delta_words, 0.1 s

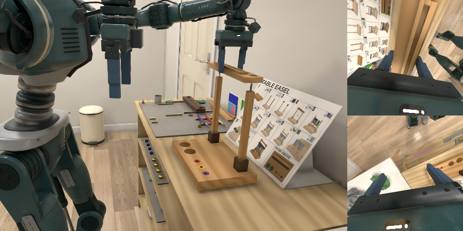R -105 130 558, 0 100 0, 1 0 100, 110. L 192 142 891, 0 100 1, -96 0 -26, 57. Base. Camera 483, 1 33 94, 100 -4 0

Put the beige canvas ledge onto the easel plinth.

R right 0 L left 1 down 2 away 1 tipaway 0 close 10 B500500500
